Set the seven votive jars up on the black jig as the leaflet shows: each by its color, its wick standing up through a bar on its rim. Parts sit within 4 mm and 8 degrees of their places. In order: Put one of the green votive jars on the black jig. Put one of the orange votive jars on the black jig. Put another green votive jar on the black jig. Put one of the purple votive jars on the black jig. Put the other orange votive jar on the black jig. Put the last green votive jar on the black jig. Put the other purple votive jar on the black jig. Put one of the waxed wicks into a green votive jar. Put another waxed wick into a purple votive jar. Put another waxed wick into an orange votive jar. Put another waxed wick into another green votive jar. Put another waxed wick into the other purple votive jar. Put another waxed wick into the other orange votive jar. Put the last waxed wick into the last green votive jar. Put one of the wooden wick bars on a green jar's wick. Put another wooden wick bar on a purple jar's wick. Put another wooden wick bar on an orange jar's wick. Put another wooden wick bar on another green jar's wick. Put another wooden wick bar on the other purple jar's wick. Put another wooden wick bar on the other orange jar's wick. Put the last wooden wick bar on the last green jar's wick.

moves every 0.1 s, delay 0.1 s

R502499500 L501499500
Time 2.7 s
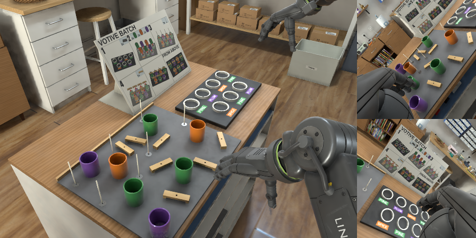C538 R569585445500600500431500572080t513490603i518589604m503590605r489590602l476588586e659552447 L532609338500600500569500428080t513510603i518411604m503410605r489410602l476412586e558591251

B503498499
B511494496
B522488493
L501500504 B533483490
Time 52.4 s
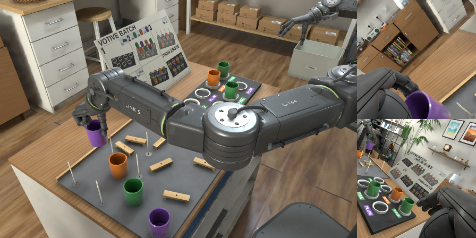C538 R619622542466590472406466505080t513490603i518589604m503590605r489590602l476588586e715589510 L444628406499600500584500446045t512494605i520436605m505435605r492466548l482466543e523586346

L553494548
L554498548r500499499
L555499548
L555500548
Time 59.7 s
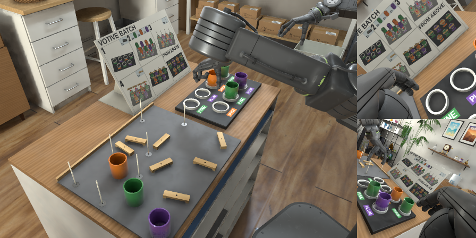C538 R619622542466590471406466505080t513490603i518589604m503590605r489590602l476588586e715589510 L524633470500600501584500445070t512502605i520419606m505420606r492466555l482467550e518561391

L452498446e499536428
L453498446e505539430
L453498446
L453499446
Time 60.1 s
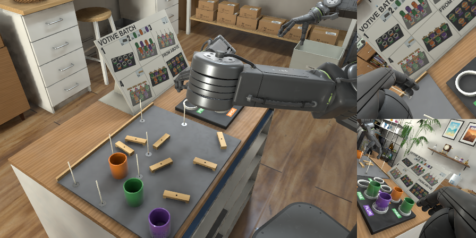C538 R619622542466590471406466505080t513490603i518589604m503590605r489590602l476588586e715589510 L508633453500600501584500445070t512502605i520419606m505420606r492466555l482467550e517573365

L453499446
L453499446
L453499446
L454500446
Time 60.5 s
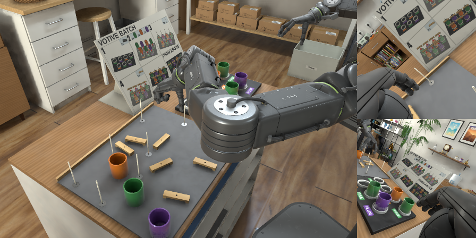C538 R619622542466590472406466505080t513490603i518589604m503590605r489590602l476588586e715589510 L492632435500600500584500445070t512502605i520419606m505420606r492466555l482467550e523584346

L454499447
L454500447
L453502447
L454506447
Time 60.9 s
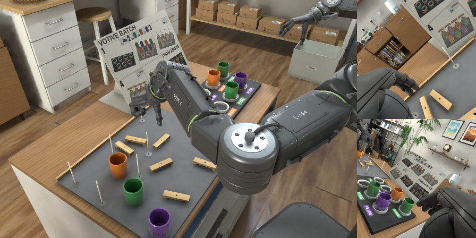C538 R619622542466590472406466505080t513490603i518589604m503590605r489590602l476588586e715589511 L475632417500600500584500445070t512502605i520419606m505420606r492466555l482467550e529590336

L458514452
L465521458
L475527470
L484528480
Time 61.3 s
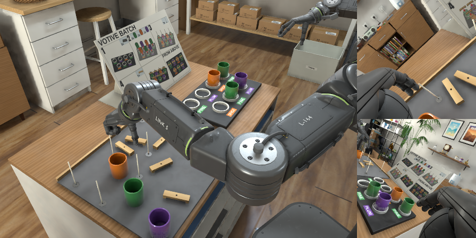C538 R619622542466590472406466505080t513490603i518589604m503590605r489590602l476588586e715589511 L461636401500600501584500445070t512502605i520419606m505420606r492466555l482467550e532592333

L492523490
L498517496
hold
L501503500
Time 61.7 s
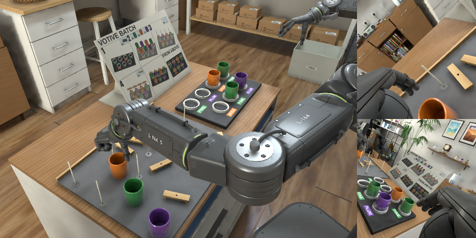C538 R619622542466590472406466505080t513490603i518589604m503590605r489590602l476588586e714589511 L456645396500600500584500445070t512502605i520419606m505420606r492466555l482467550e531592334

L501500500
hold
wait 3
L502499501
hold
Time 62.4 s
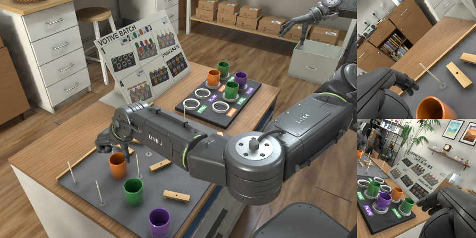C538 R619622542466590472406466505080t513490603i518589604m503590605r489590602l476588586e714589511 L456646396500600500584500445070t512502605i520419606m505420606r492466555l482467550e531592334

hold
hold
hold
L501505500t500496500i500503500m500504500
L500511500
